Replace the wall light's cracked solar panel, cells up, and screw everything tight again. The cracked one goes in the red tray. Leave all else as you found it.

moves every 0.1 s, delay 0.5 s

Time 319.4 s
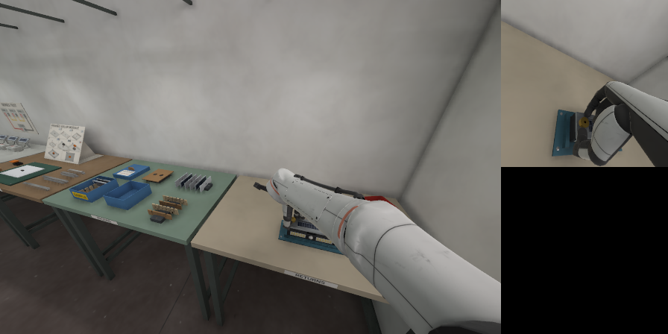C526 R543626380504600502554496584015t524541654i524592657m509561604r486557588l470556579e542536249

R502499500500480501500
R502499501500480501500
R501499501501481501500
R501498501501481501500
R501498500500481501500
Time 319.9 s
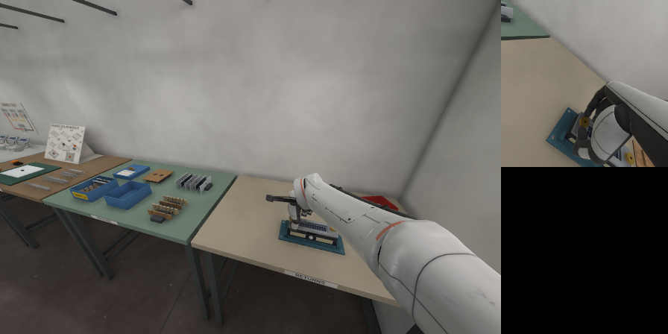C526 R543626380503600504514496599015t524541654i524592657m508562605r486557593l470556583e542537245

R501499500500478501500
R501499501500475501500
R500499501500474501500
R500499501500473501500
R500499501500468501500
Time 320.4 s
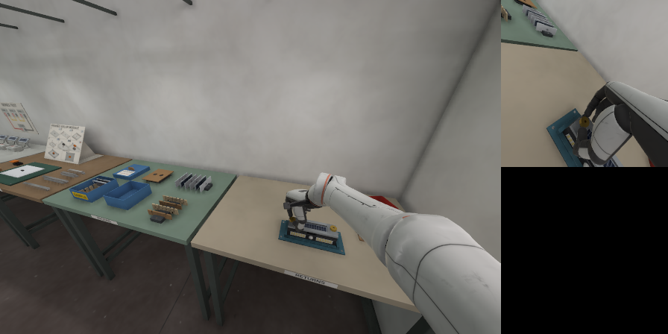C526 R543625381501600504477496597014t524541654i524592657m509562605r486557594l470556584e542536250

R500499501499463501500
R500499501499458501500
R500500501499455501500
R500500500498453501500
R500500500498454501500
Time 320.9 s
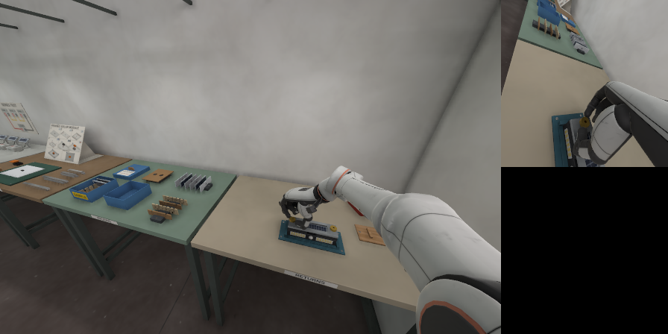C526 R543625381499600504434496575014t524541654i524592657m509562605r486557593l470556584e545537263

R500499500498460501500
R499499500498478501500
R499500500498493500500
hold
hold
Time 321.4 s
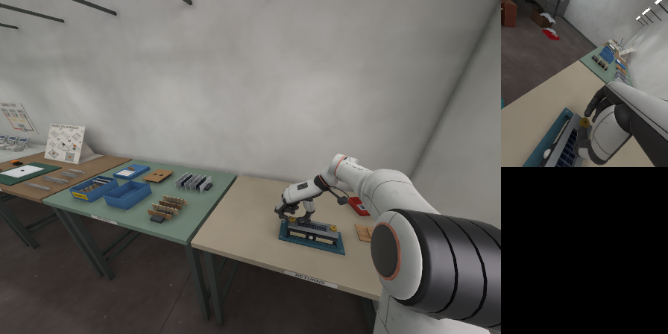C526 R542625381497600503400497502014t524541654i524593657m509562605r486557593l470556584e552545289

R500498500
hold
hold
hold
Rt500505500i501495500
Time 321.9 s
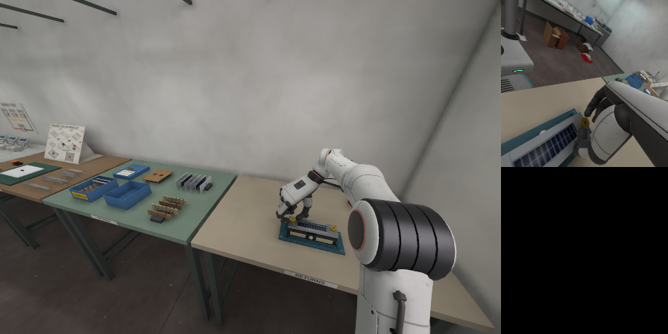C526 R542625381496600500404496473014t524541654i524593657m509562605r486557593l470556584e552549296

hold
Ri500495500
R501499499t500497500i500495500
Rt500498500i500499500
Rt500500499i500497498m500500499r500500499l500500499
Rt501504498i501496497m500500495r500500496l500500496
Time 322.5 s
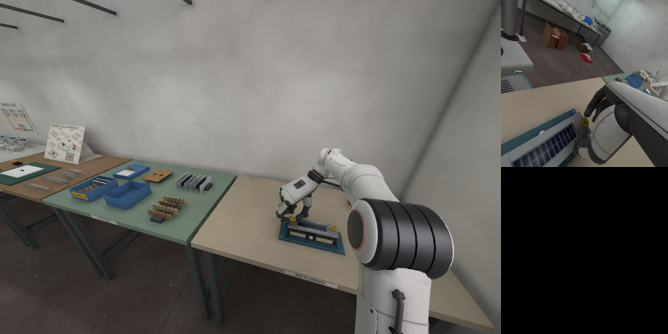C526 R542625381496600500404496473010t524544654i525589657m509562605r486557594l470556584e552549296

Rt501505498i501494497l501500496
Ri501495498m500500495r500500496l501501496
Rt500505499i501494498m500500495r500500496l501501496
R500499499500504500500r500500496
R501499499500512500500m500500496r500501496l500501497
R501499499500524500500t501505498m500500496r499501496l500501497
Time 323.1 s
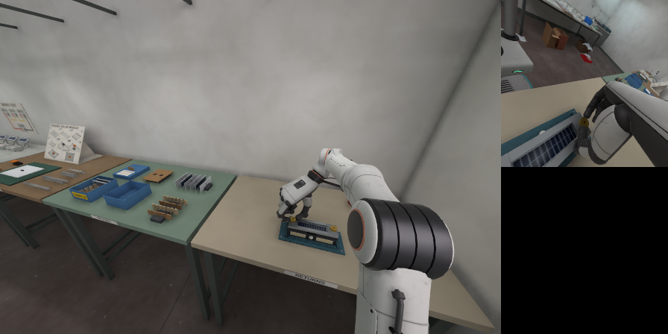C526 R542625381496600500404496473008t525545653i525586656m509562601r486557590l470556581e552549296

R502499499501537500500m500500496r499501496l500501497
R502499499501545500500m500500496r499501496l500501497
R502499499502548500500t501505499m500501497
R501499498502545500500
R501499498503541500500m500502498r500502499l500501499
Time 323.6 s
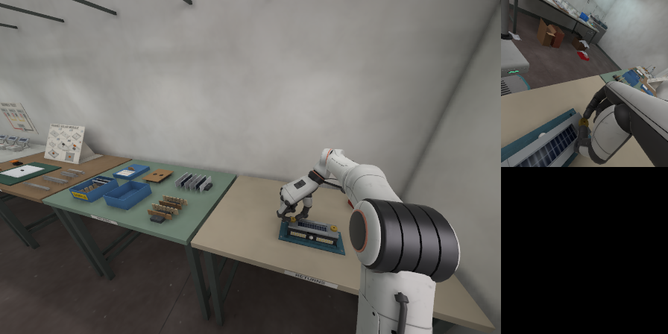C526 R542625381496600500401496486007t524545654i525585656m509562595r486557585l470557577e552546291

R501499498503538500500
R501499498502533500500
R501500499502527499500r500502499
R500500498501524499500
R500500498501524499500
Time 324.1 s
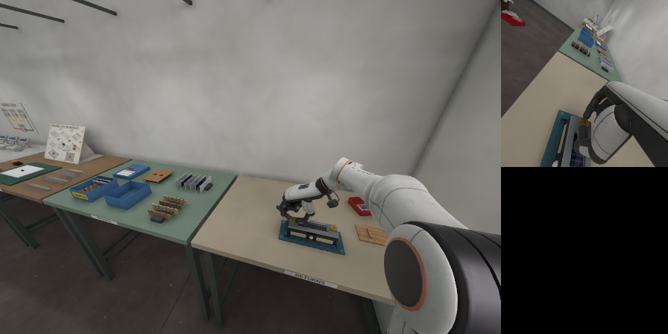C526 R543625381497600501422497563007t524545654i525585656m509563590r486558581l469559573e546538266

R500500499501522499500
R500500499501520499500
R500500499500519499500
R500500498500519499500
R500500499500519499500
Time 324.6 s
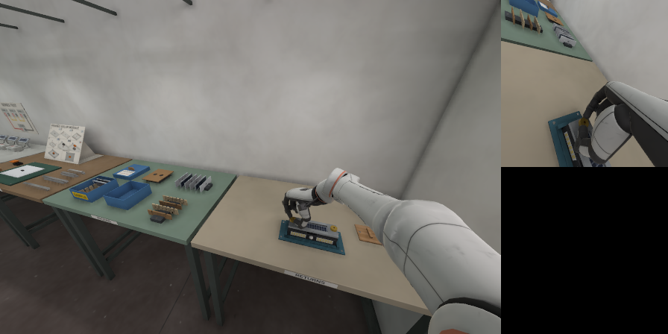C526 R543625381499600504468496595008t524546654i525585656m509564589r486561580l469560572e542536251

R500500499500520499500
R500500499500520499500
R500500499500521499500
R500500499500522499500
R500500499500523499500
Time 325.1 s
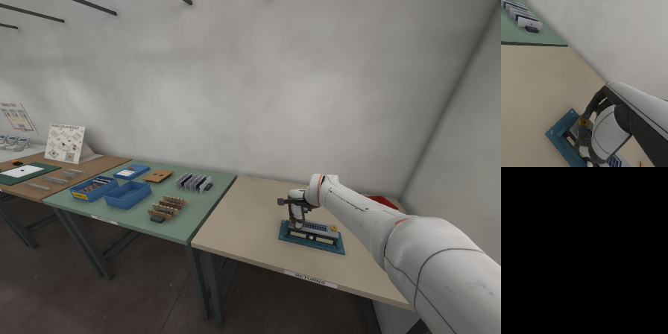C526 R543625381501600504506496600008t524546654i525585656m509564589r486561579l469560572e542537246

R500500499500530499500
R500500499499537499500
R500500499499542499500t502506498
R500500499499545499500
R499501500499547499500
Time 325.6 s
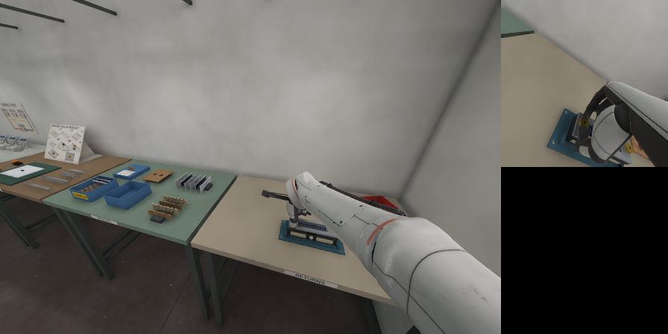C526 R544625381502600504548495588008t524545654i525585656m509564589r486561579l469560572e542536248

R499501500498548500500
R499501500498548500500
R499501500498548500500i501495499
R499502500498537500500t501503499i500498500
R500502500498517501500t500499500i500500499
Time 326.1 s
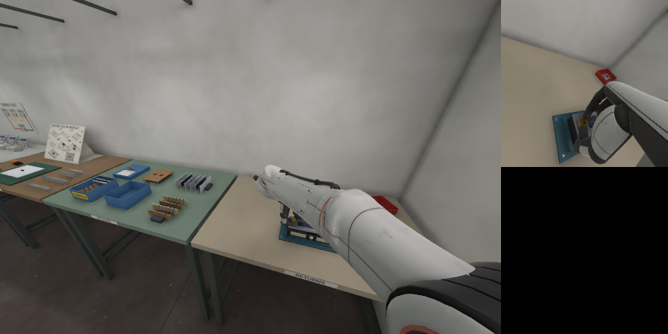C526 R544625380504600503593495535007t524545654i526585656m509564589r486561579l469560572e537538269

R501502499498491501500i500501499
R502501499498468500500t500497500i500502499
R501500498499455500500t500497500i500502500
R501500498500452500500t500496500i500503500
R501499498501452501500t500496500i499505501m500498507r500500504l500500503
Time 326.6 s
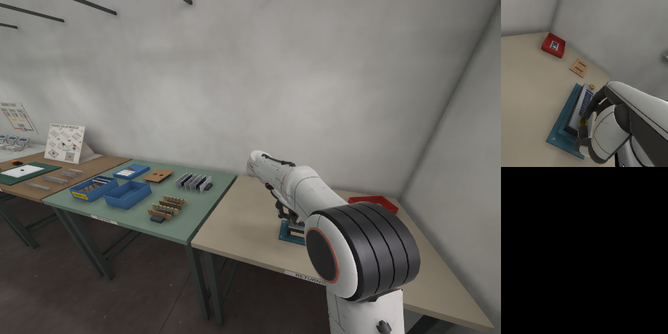C526 R543624380505600499591495460007t524546654i525585656m509564589r486561579l469560572e532546291

R501498498501453501500t500498501m500497510r500499506l501497507
R501498499501455500500t500500501m500498511r500495507l502495507
R501498499501458500500t500501500m500500509r500497508l501497507
R501499499501461501500m500501506r499500505l500501504
R501499499501466501500m500500503r500501505l500501504
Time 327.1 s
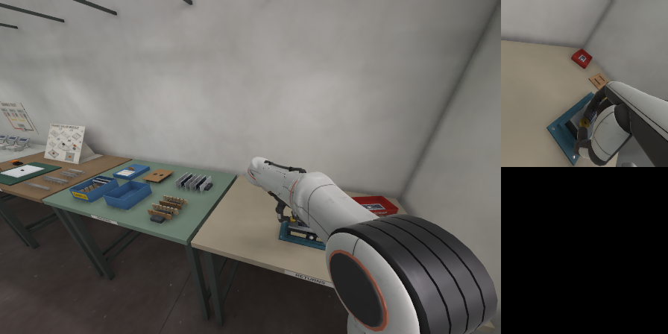C526 R544625380505600500594495534014t524540654i525590656m509563590r486561580l469560573e537538268

R502498499501474501500m500500502r500500503
R502498500501478501500
R501499500501480501500r500499502l501499501
R501499500501481501500
R501499500501481501500
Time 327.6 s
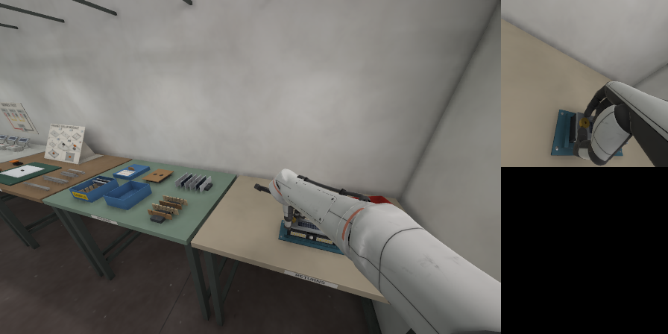C526 R543626381504600502550496587015t524540655i524592656m509562604r486558590l469557582e542536249

R501499500501480501500
R501499500500481501500
R502499500500481500500
R501499500500481501500
R500499500500480501500
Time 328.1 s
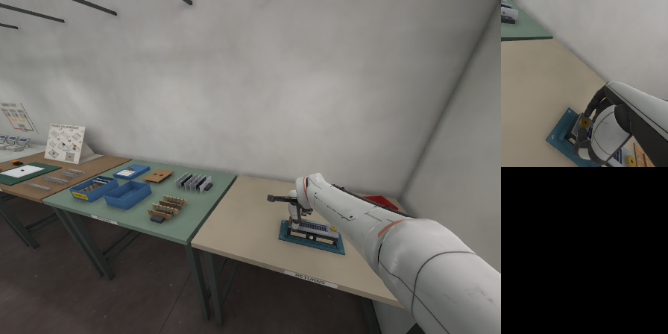C526 R543626381502600504511496599015t524540654i524592656m509561605r486557594l470555585e542537246

R500500500500477501500
R500499501500474501500
R500499501500474501500
R500499500499471501500
R500500500499465501500
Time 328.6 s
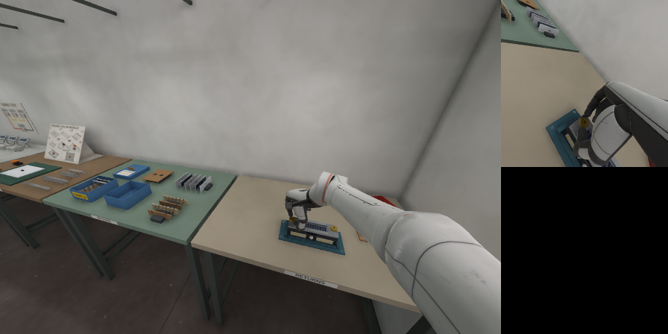C526 R543625381501600504474496597015t524540654i524592656m509561605r486557594l470555585e542536250

R500500501499461501500
R499500500499457501500
R499500500498453501500
R499500500498453501500
R499500500498454501500
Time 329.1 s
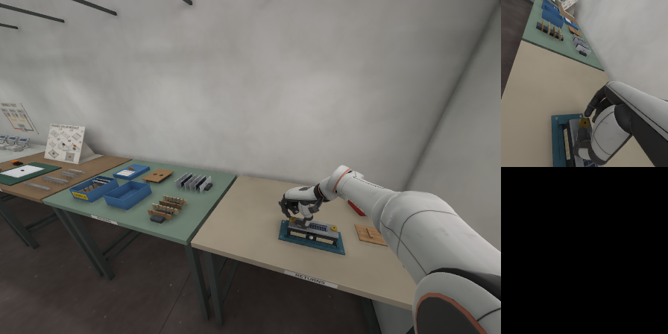C526 R543625381499600504430496571015t524540654i524592656m509561605r486557594l470555585e546537265

R499500499497466501500
R499500500497485500500
hold
hold
hold
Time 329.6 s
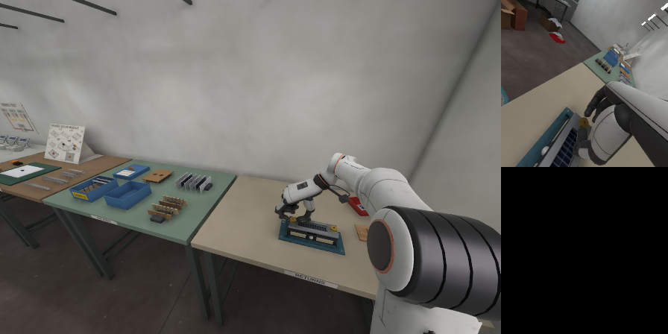C526 R542625381496600503400497495015t524540654i524592656m509561605r486557594l470555585e552546291

Rt500505500i500495500
hold
Ri500495500
Rt500498500i500495500
Ri500495500
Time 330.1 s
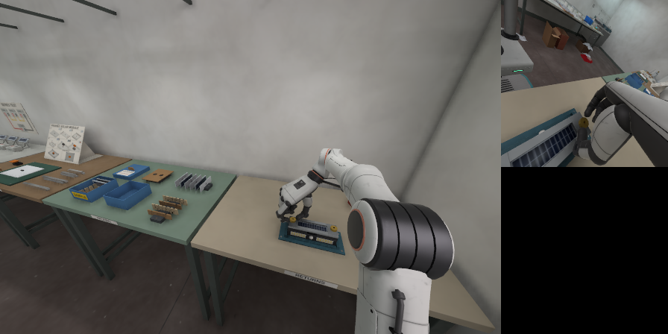C526 R542625381496600500404496473015t524540654i524592656m509561605r486557594l470555585e552549296

Rt500499500i500499500
Rt501502499i501498498m500501499r500500498l500500499
Rt501505498i501496497m500500496r500500496l501500496
Rt501506498i501495497m500500495r500500496
Rm500500495r500500496l501501496
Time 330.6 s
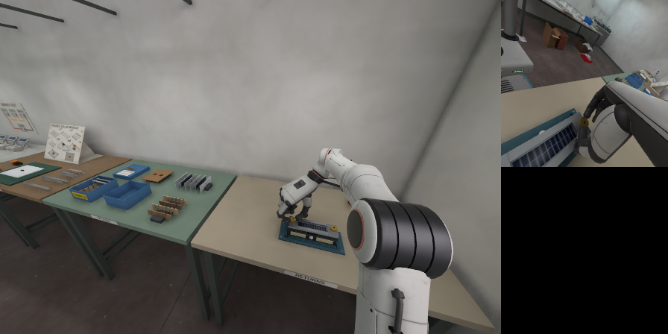C526 R542625381496600499404496473010t524543655i525586657m509561605r486557594l470555585e552549297

R501499499500505500500t500505499i501494498m500500495r500500496l501501496
R501499499500513500500m500500496r500500496
R502499498501525500500m500500496r500501496l500501497
R502499498501538500500m500500496r500501496l500501497
R502499499501546500500
R502499499502547500500t502505498m500500496r499501496l500501497
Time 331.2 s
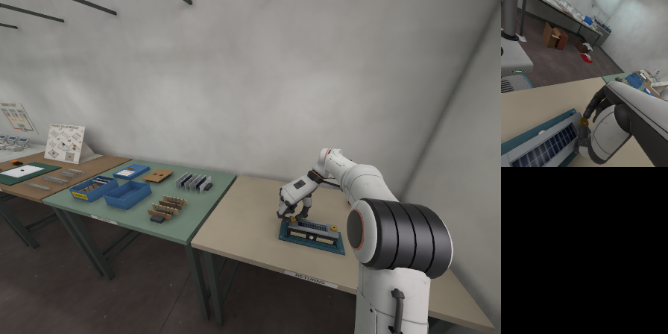C526 R542625381496600499403496476007t524545654i525586656m509562599r486557588l470556579e552549296

R502499498502545500500
R501499498503542500500m500501497r499501497l500501498
R501499498503538500500m500502498r500502498l500501498
R501499498502532500500
R501499498502528499500
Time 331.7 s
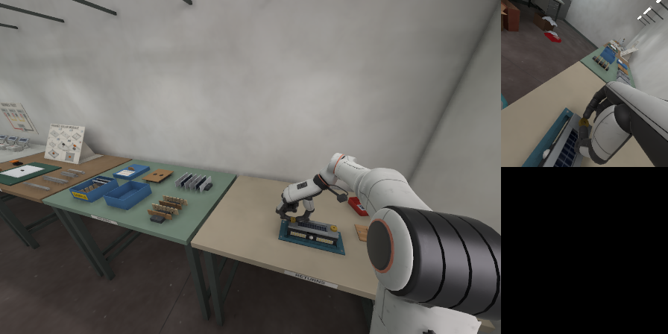C526 R542625382497600500406497535007t523545654i526585656m509562593r487558583l470557575e549540275

R500499498501525499500
R500499498501523499500
R500500499501522499500
R500500499501520499500
R500499499501519499500
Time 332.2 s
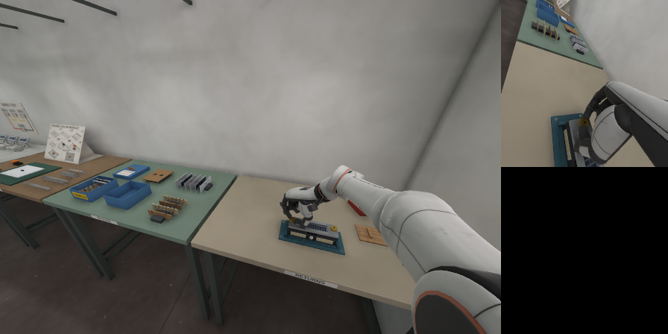C526 R543625381498600503452496587008t524545654i526585656m509564589r486560580l469559572e543536255

R500499499501520499500
R500500499500520499500
R499500499500519500500
R499500499500520500500
R500500499500521499500
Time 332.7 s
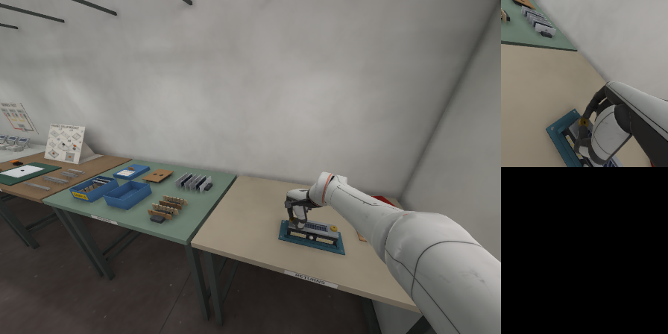C526 R543626381500600504492496600008t524545654i526585656m509564589r486560580l469559572e541536247

R500500499500521499500
R500500499500524499500
R500500499499532499500
R500499499499537499500
R500500500500542499500
